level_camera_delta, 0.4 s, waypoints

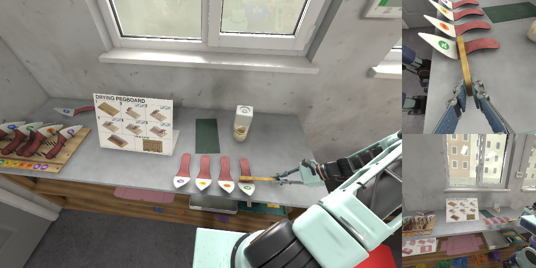R 356 730 351, -66 73 18, 6 -19 98, 13. Base. Head 6 49. Camera 763, 0 75 66, 100 0 0

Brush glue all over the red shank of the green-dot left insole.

R530502498500500501497 B500500500 E499500
